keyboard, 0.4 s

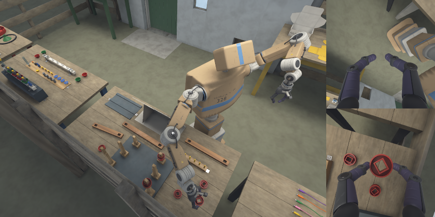R 165 1204 242, 37 92 -16, -36 -1 -93, 50, tips 0 -32 146, 0 34 146. L 742 996 817, 5 100 0, -100 5 -4, 20, tips 0 19 146, 0 -18 147. Base. Camera 2200, -3 79 61, 100 4 0

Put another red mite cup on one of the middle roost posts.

R> a5 r75 s26 i1 e5 l1 x15
